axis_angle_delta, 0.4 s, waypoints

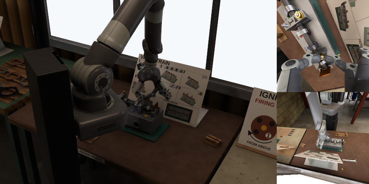R 431 263 160, -11 0 -99, 99 0 -11, 6, tips 0 -17 158, 30 110 168, 0 12 160, -30 109 169. Base. Camera -316 -1042 1078, 41 76 -51, 88 -47 0

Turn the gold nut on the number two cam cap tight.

position: -0.1 -0.2 -0.1; rotation: -0.01 -0.01 -1.00 49.3; gripper: 0.0; thumb: 0.0 0.5 -0.3; index: 0.0 -1.3 0.7; middle: 0.0 -0.9 -0.5; ring: 0.0 -1.0 0.6
base: 0.0 0.0 0.0
